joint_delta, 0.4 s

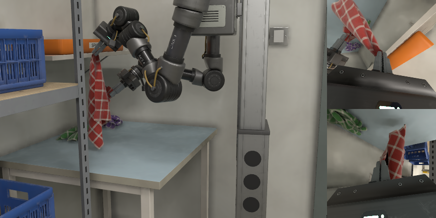R joints -5 1 -16 116 -23 -56 -13, 480 -57 1007, 68 43 -59, -68 66 -31, 2. L joints 15 -3 -28 134 -2 -96 -50, 501 51 1190, 72 -33 -61, 69 29 66, 2. Torso joints 945. Base. Camera -78 1489 1236, 21 -96 -18, -98 -21 -1

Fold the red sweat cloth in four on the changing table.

R506514483537518429456501 L490508504501514492310501
